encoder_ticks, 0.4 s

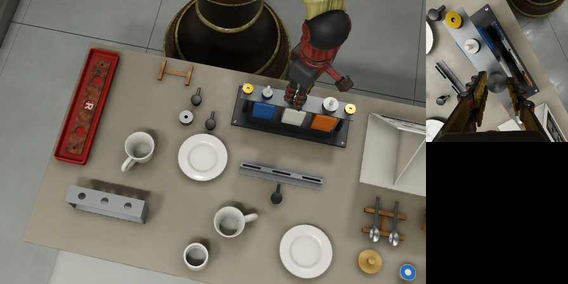R joints -49 23 31 83 0 43 148, 429 465 161, 0 0 -100, -99 15 0, 34. Torso joints 255. Camera 965 582 1221, -29 -19 -94, -57 82 0
1486,2306,2402,2987,2047,2543,3730,34,255

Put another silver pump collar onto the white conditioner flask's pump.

1486,2303,2404,2990,2047,2536,3937,49,255
